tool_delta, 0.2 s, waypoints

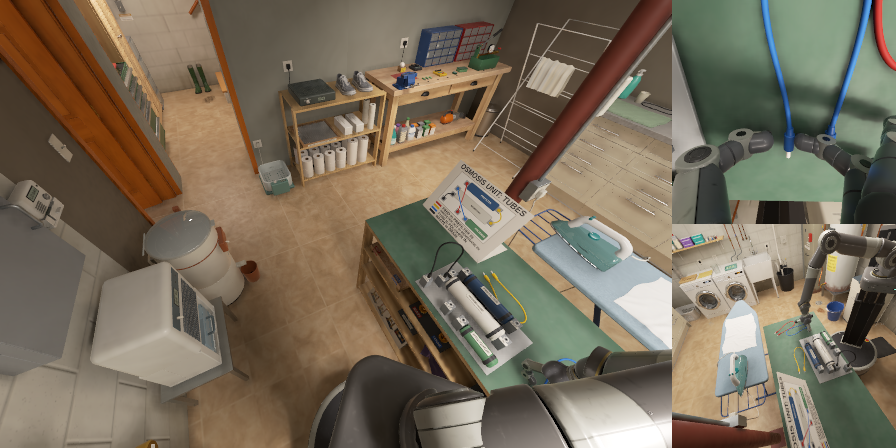R 678 991 107, -6 100 -5, 43 -2 -90, 24, tips 0 -25 158, 30 124 157, 0 23 160, -30 124 157. Base. Camera 998, 0 76 65, 100 0 0

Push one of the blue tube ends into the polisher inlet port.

R500495502500500500501t500500500r500500500 B500500499
